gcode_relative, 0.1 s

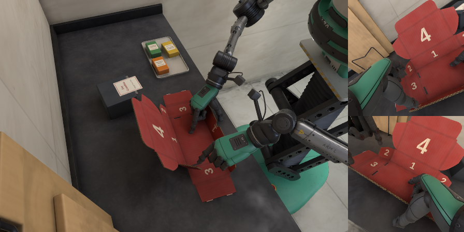R 444 63 11, -12 36 -93, 95 31 -1, 71, tips 15 -10 122, 15 108 123, 6 44 74, -10 40 66, -21 39 59. L 455 226 75, 16 -12 -98, -97 -17 -14, 63, tips 15 7 124, 16 -99 126, 6 -43 74, -10 -40 66, -21 -39 60. Base. Camera 632 571 743, -9 -61 -79, -99 15 0

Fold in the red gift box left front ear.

T1 G91 G1 X0.0 Y0.0 Z0.0 A0.0 B0.0 C0.0 S56.3
T2 G91 G1 X-5.6 Y3.9 Z-13.8 A0.0 B0.1 C1.3 S62.9
T2 M100 (index) -0.4 -1.1 0.0
